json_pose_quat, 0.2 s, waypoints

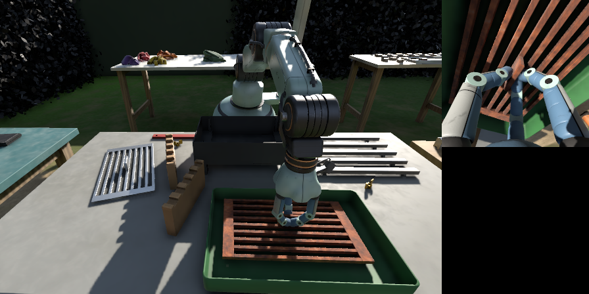R 649 -44 49, 0 0 -100, 99 -15 0, 2, tips 0 -12 147, 5 5 146, -5 6 145. Base. Camera 996 -228 451, -86 8 -50, 10 99 -2
{"arm": {"position": [0.649, -0.044, 0.049], "rotation": [0.002, -0.758, -0.652, 0.001], "gripper": 0.002, "thumb": [0.000, -0.012, 0.147], "index": [0.005, 0.005, 0.146], "middle": [-0.005, 0.006, 0.145]}, "base": [0.000, 0.000, 0.000]}

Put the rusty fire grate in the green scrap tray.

{"arm": {"position": [0.648, -0.044, 0.045], "gripper": 0.030, "thumb": [0.000, 0.017, 0.128], "index": [-0.023, -0.014, 0.118], "middle": [0.023, -0.012, 0.119]}}
